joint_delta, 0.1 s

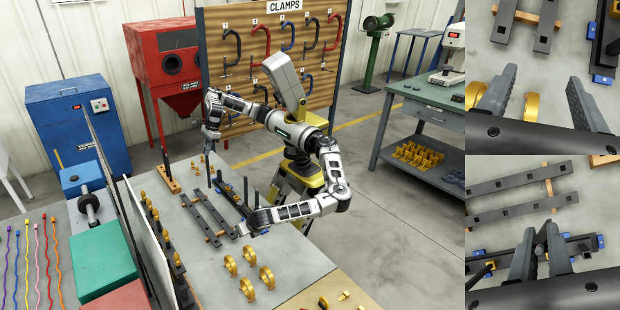R joints 116 40 -94 108 -86 89 69, 460 -142 288, 34 0 -94, -2 -100 0, 12. L joints 81 55 -82 74 -58 79 -77, 513 255 145, -1 -62 -79, -100 2 0, 55. Torso joints 388. Base. Camera 955 956 1019, -43 -73 -53, -85 53 -4

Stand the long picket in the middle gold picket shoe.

R511444517538519510594488 B500500500
